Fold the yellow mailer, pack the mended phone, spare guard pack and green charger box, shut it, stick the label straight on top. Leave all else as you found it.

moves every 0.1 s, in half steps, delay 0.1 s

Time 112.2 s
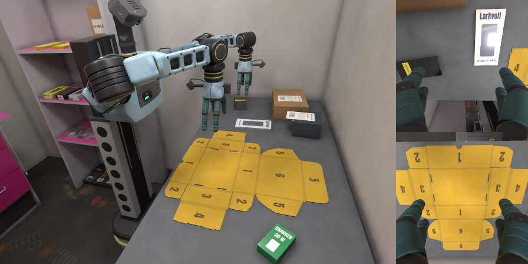C530 R505587428500600500531500595112t519434631i519566631m481566631r481434631e441536385 L548598527500600500469500405112t519566631i519434631m481434631r481566631e503554588

R498500500 L498498500
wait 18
B500496500
B500485500
B500470501
R494500489 B501457501
B501447501
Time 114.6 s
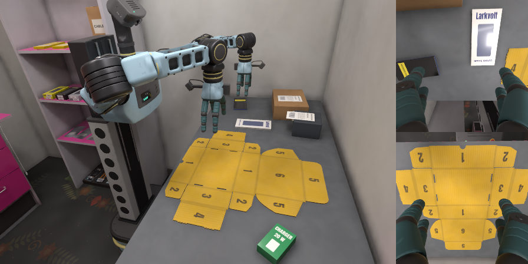C530 R504587423500600499531501595112t519434631i519566631m481566631r481434631e439536379 L547599523500600499469499405112t519566631i519434631m481434631r481566631e501554582

B501442501
B501441501
B501445501
B500452501
B500463500
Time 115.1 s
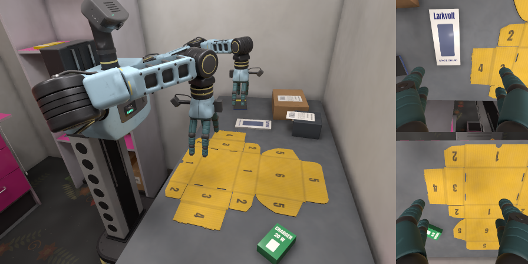C530 R494587390500600500530500595112t519434631i519566631m481566631r481434631e429536346 L536598490500600500469500405112t519566631i519434631m481434631r481566631e491554549

B500477500
hold
hold
hold
hold
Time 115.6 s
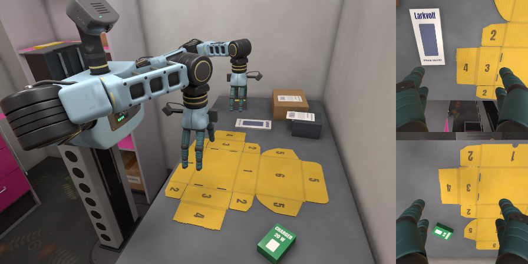C530 R491587383500600500530500595112t519434631i519566631m481566631r481434631e428536341 L534598483500600500469500405112t519566631i519434631m481434631r481566631e489555544

hold
hold
hold
hold
hold
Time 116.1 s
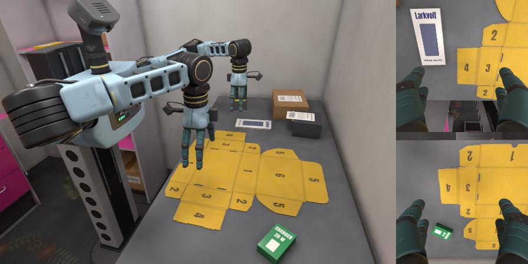C530 R491587383500600500530500595112t519434631i519566631m481566631r481434631e428536341 L534598483500600500469500405112t519566631i519434631m481434631r481566631e489554544

hold
hold
R512516498502500500500t500507500i500493500m500493500r500507500 L502510489499538496500t500493500i500507500m500507500r500493500
R526534499506500497500t500512500i500488500m500488500r500512500 L508522478497578493500t500488500i500512500m500512500r500488500
R536548499507500497500t500511500i500489500m500489500r500511500 L512532467496606489500t500488500i500512500m500512500r500488500
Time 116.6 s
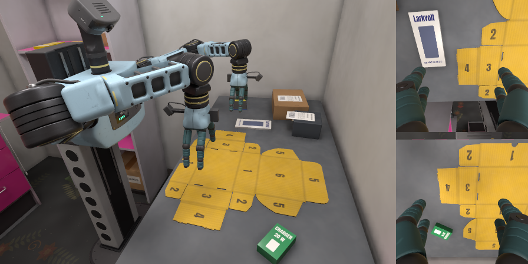C530 R493590383500600501530499595103t519441632i519560632m481560632r481440632e429537341 L535600481501600499453500412103t519559631i519440631m481440631r481560631e489555543

R540550496507500497500t500511499i500489499m500489499r500511499 L514536465495614487500t500489500i500511500m500511500r500489500
R538550497507500497500t500504501i500494501m500494501r500506501 L512536465495616487500t500496501i500506501m500506501r500494501e507514493
R536548497509500496500t500516500i500475500m500475500r500525500 L510534468495618487500t500484500i500525500m500525500r500475500e505514495
R536548499509500496500t500506501i500492501m500492501r500508501 L510532469495618487500t500497500i500505500m500505500r500495500e505510493
R536546497509500496500t500518499i500475498m500475498r500525498 L511530471495618487500t500483499i500525498m500525498r500475498
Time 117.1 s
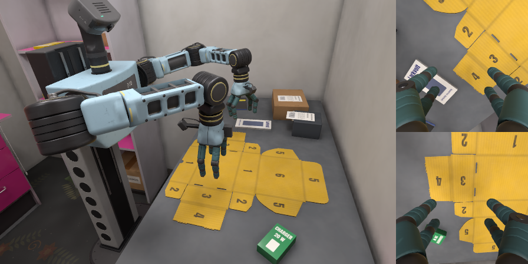C530 R502601383502600508530492595065t519458632i519539632m481539632r481461632e434543341 L538607474507599492403505478066t519543632i519460632m481460632r481540632e491558542

R536546497507500497500t500493499i500510499m500510499r500490499 L513530471495618487500t500506499i500491499m500491499r500509499
R536546497507500495500 L513530471495618487500
R536546499509500494500 L513530471495618487500
R536546499509500494500 L510530469495616487500e512516479
R536546499509500496500t500499500 L512532469495616487500e513514475
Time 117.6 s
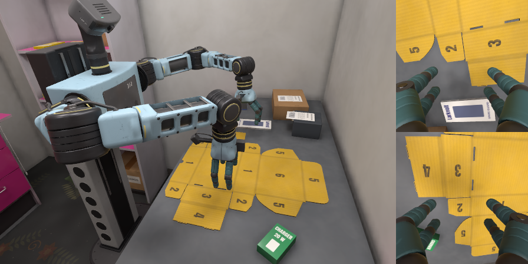C530 R510610383504599513530486594079t519452631i519547632m481547632r481453632e438548343 L541614468506599484416514553078t519548631i519453632m481453632r481547632e492562540

R536548497507500497500 L514532467495618487500e518518466
R536548497507500497500 L515538462495618487500e520522457
R538548499507500497500 L517540460495618487500e522524447
R538550499507500497500 L517540460495616487500e522520443
R536548499506500497500 L514536465496608489500
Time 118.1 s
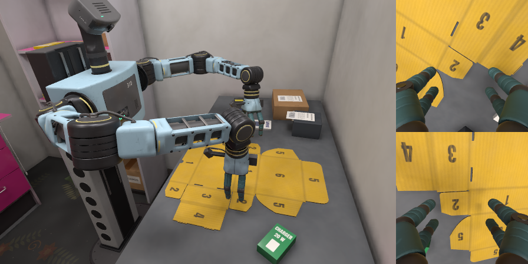C530 R518620382505598519530480593081t519451631i519549631m481549631r481451631e443554345 L544622460498598479488521597080t519548631i519452631m481452631r481548631e496566532

R524534499504500497500 L508522478496576491500
L502510489
hold
R498498500
hold
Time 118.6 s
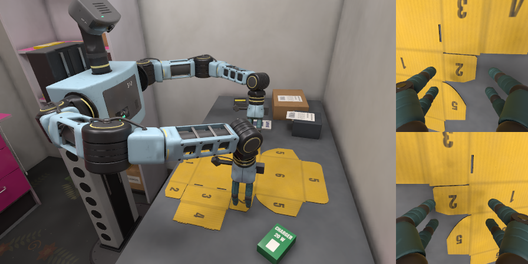C530 R522626382506597522529478593081t519451631i519549631m481549631r481451631e446558348 L546625457493597479529522593080t519548631i519452631m481452631r481548631e498568526

L498500500500500500500
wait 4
R496496501 L496498501
hold
L496496501
hold
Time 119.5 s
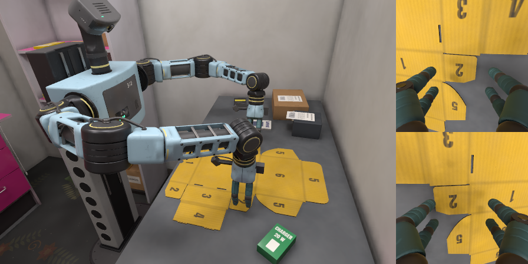C530 R522625382507597521529478593081t519451631i519549631m481549631r481451631e446558348 L546626457493597479529522593080t519548631i519452631m481452631r481548631e498568526

hold
hold
R463502509 L463502509
R426504518 L428504518
R399502526 L401504527
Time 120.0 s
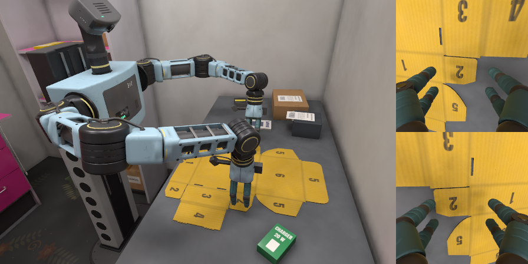C530 R520626383507597521529478593081t519451631i519549631m481549631r481451631e446558347 L543626457493597479529522593080t519548631i519452631m481452631r481548631e498568527

R390502530 L394502529
R390504530 L392504529e468496565
R392506529 L394506529500502502500
R392506529500502502500 L394506529
R392504529e443492470 L392506529
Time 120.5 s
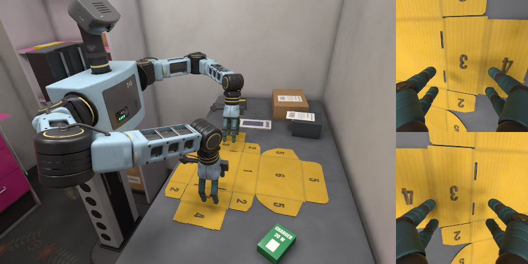C530 R497627389508597521529478593081t519451631i519549631m481549631r481451631e432555337 L521627463494597478530522593080t519548631i519452631m481452631r481548631e491568542

R390504530e444494474 L392506529
R390504530e444498476 L392504529
R390506530e444506476 L394504529500502502500
R397506528e451508481 L399506528
R427516520e471508489 L426516518
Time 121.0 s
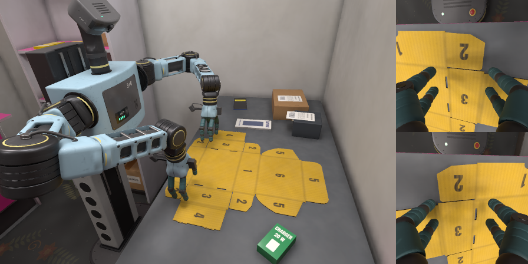C530 R474628395508597521530478593081t519451631i519549631m481549631r481451631e420554331 L499628469494597478530522593080t519548631i519452631m481452631r481548631e482568553

R461524512 L459524510
R486528503 L486528503
R498524500 L498524500
R503514504 L501514496
R509506504 L504506487
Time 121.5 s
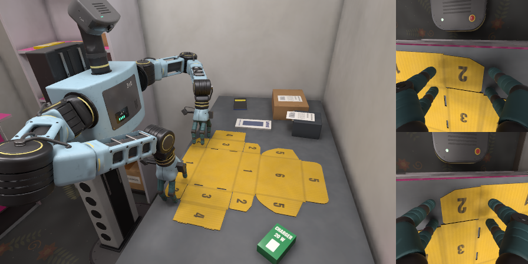C530 R468632397507598521530478593081t519451631i519549631m481549631r481451631e417556329 L492632470493598479530522593080t519548631i519452631m481452631r481548631e479570556

R513504491 L503504475
R513504473502498500500r500502500 L505504464498498500500
R511504461 L504504458498498500500
R508504458 L502504457r500496501
R506504468502498500500 L500504467r500495501
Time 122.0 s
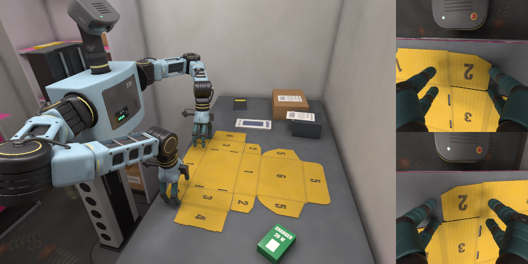C530 R470632392506598521530478593079t519453631i519549631m481549631r481453631e415557329 L493632464494598480529521593081t519549631i519452631m481452631r481552630e485571550

R501502482r500498500 L497502484r500494501
R493494497t500497500 L495492507t500499501r500493501
R487480505r500497500 L492480522r500493501
R485460507t500497500r500497500 L492460522
R489444506t500499500r500499500 L493446516r500501500e489474514
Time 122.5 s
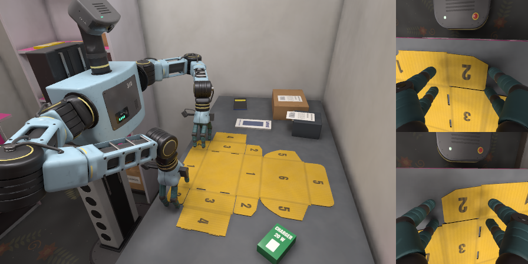C530 R469630391506597521529478593082t519451631i519549631m481549631r481451631e412557328 L492630465494598479529522593081t519549632i519452631m481452631r481546631e484570552

R494456503t500501500 L495456505
L498476502
Lr500502500
L500498500
hold
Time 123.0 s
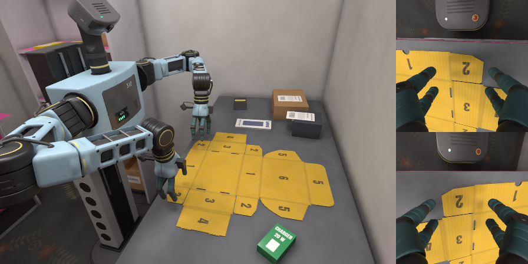C530 R469624391506597522529477593081t519451631i519549631m481549631r481451631e411555328 L492624465494597479529522593080t519548632i519452631m481452631r481548631e483567553

hold
R538502487506500497500t500508495i500491493m500491493r500510492e515498503 L539502490494500503500t500493495i500509491m500509491r500491491
R578506471511500496500t500512488i500489489m500489489r500512488e530500506 L580506482489500504500t500490489i500511488m500511488r500489488
R608508457515500495500t500517483i500484484m500484484r500518483e543504510 L611510474485500505500t500485485i500517483m500517483r500483484
R617510453517500495500t500511493i500490496m500490496r500509497e552508514 L621512473484498503500t500488491i500510495m500510495r500490495
R618510455517500493500t500510498i500482495m500482495r500517495 L621510473482498503500t500489497i500517495m500517495r500483495
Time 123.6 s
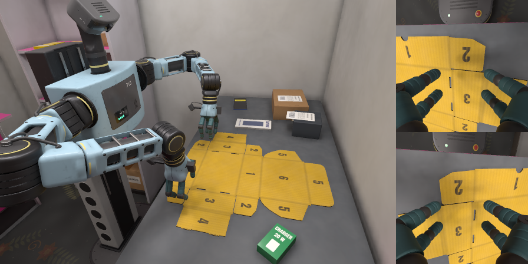C530 R481625386507596528528471591052t518467618i519535620m481535620r481466619e417556329 L505625462491596473529529591053t519535620i519466619m481466619r481534619e486568549

R616508455517500493500t500503496i500495494m500495494r500504495 L619508473482498503500t500495494i500504494m500504494r500496494
R618508455515500491500i500500494m500500494r500501494 L619508473482498503500i500501494m500501494
R618508455515500491500i500503494m500503494r500497495 L621508473482498503500t500502499i500497499m500497499r500503499
R620510454517500491500t500504497i500494496m500494496r500507496 L621510473482498503500t500492496i500514492m500514492r500486492
R610510456517500493500t500513493i500481490m500481490r500519489 L613508474484498501500t500500499i500501499m500501499r500499499
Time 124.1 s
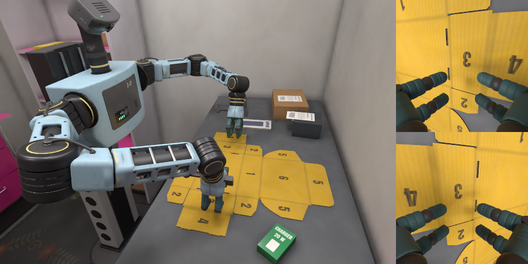C530 R504627378511592538527460588041t518472613i519529614m481529614r481472614e427559333 L528627457487592462526540588040t519528614i519472614m481472614r481528614e492571541

R577506469t500499500i500501500m500501500r500499500 L580506482488500500500t500494496i500508496m500508496r500492496
Ri500506501m500506501 Lt500504500i500492501m500492501r500507501
R511498496r500489504 Li500494501m500494501r500506501
hold
L498498500500498498500
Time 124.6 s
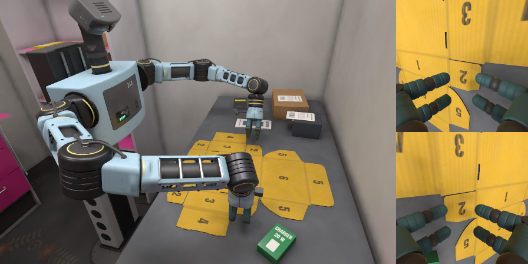C530 R519628372513588545525453585038t518472613i519526612m481526612r481474612e437564339 L544628453486588455526547584037t519527612i519474612m481474612r481526612e496574531

hold
Rr500499500
hold
hold
Re502518500
Re496534499 Le503494495
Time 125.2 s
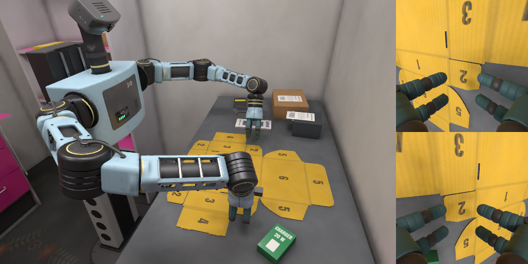C530 R520628372513588545525453585040t518472613i519528612m481528612r481472612e437564339 L544628453487588455525547585039t519528612i519472612m481472612r481528612e496574531

Re496546499
Re496546501
hold
hold
hold
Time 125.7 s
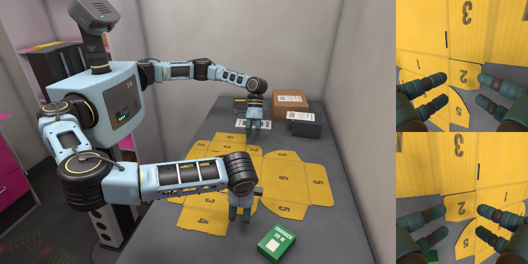C530 R520628372513588545525453585040t518472613i519528612m481528612r481472612e436572339 L544628453487588455525547585039t519528612i519472612m481472612r481528612e496573531

hold
R498502502 L498502500
R501524504 L498522498
R501544506 L497542496
R501548504 L497548496
R501538504 L498536498
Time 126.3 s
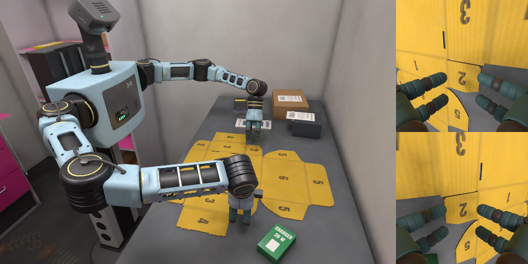C530 R520632373513588545525453585040t518472613i519528612m481528612r481472612e437573339 L544632453486588455525547585039t519528612i519472612m481472612r481528612e496574531

R498522502 L496520501
R498508500500502498500
R498504500 L498502500
hold
Lt500501501
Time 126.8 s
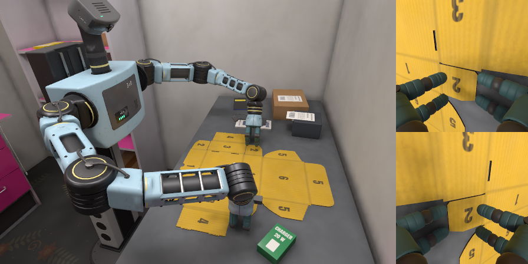C530 R520636373514588545526453585038t518473612i519528612m481528612r481473612e437575340 L544636453487588455525547585039t519527612i519472612m481472612r481527612e496576530

Rt500498501 Lr500501501
L500500500r500502501
R500502500r500498501 L502498498
R500500502t501497502 L501498496t500502501
R503500506 L498498492
R504500509t501496502 L496500489
R504500511 L495500487
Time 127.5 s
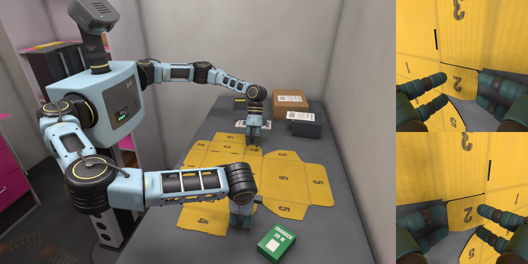C530 R521636373514588545526453585039t518472612i519528612m481528612r481472612e438575340 L544636452487588455525547585040t519528613i519472612m481472612r481528613e496576529

R502498512 L496496489
R500494510r500500499 L497490493
R500488510502500500500r500501500 L497484493
R500482508 L497480494
R500474510 L495474493
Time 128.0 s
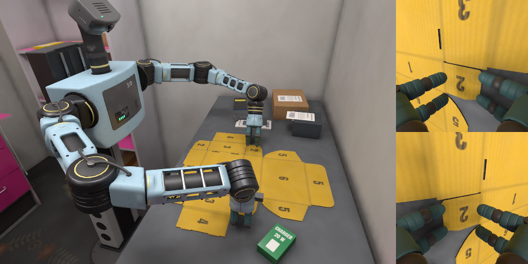C530 R521635374514589544526453585042t519470614i519528612m481528612r481470614e438574340 L544634451487589455525547585041t519530614i519472612m481472612r481529613e496576529

R500468512t500500499r500502498 L494468489t500499499
R501464518t500501499r500503498 L491464485r500499499
R505460524t500501498r500503497 L490462480t500498498
R508458531t501501498 L488460472
R510458541t501501498r500503497 L487458462
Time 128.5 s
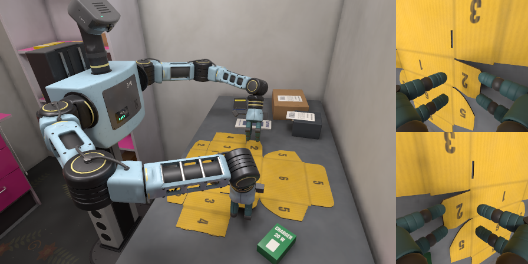C530 R521628376514589544526454585040t519471613i519528612m481528612r481471613e438572340 L543627449487589456525546585040t519529613i519472612m481472612r481529613e497574529

R514462550 L483462452r500499499
R517468558r500500501 L481468445
R518476564t499498501r500499501 L480478441r500501500e511486463
R520484570t499497502r500498502 L479486435r500502501
R520496572t499496503 L479496433
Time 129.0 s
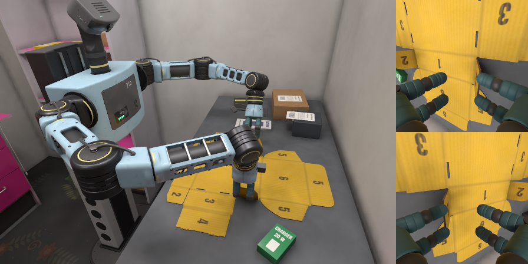C530 R525619387513589544526454585037t520474610i519528612m481528612r481474611e443568344 L540619438487589456526546585037t519526610i519472612m481472612r481526610e499570522

R520508570r500497502 L477506433t500502502r500503502
R519518568t499495504r500496503 L479516435t500503502
R519526566t498494504 L479524435t500503503r500504503
R517538554t499493504r500495503 L481536445t500504503
R512550539 L487548462t500504503r500505503
